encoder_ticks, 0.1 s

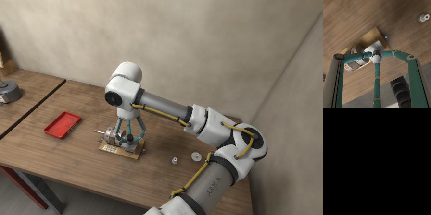R joints 97 37 -76 128 97 -101 -115, 485 -63 103, 0 0 -100, -90 -44 0, 31, tips 0 -22 198, 20 11 199, -18 11 199. Torso joints 238. Base. Camera 69 -238 703, 72 11 -68, 23 -97 9
3156,2473,1178,3501,3153,901,735,31,0,-22,198,20,11,199,-18,11,199,238,0,0,2048

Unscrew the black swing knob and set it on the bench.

3165,2475,1164,3500,3155,913,1102,34,0,-24,199,21,12,199,-20,11,199,239,0,0,2048
